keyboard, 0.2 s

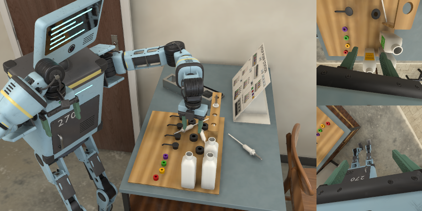R -353 738 896, 0 100 0, -67 0 -74, 110. L 109 939 1089, 0 100 0, 91 0 -41, 55. Base. Camera 1172, -2 60 80, 100 4 0

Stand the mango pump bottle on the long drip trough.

L> a8 r2 s44
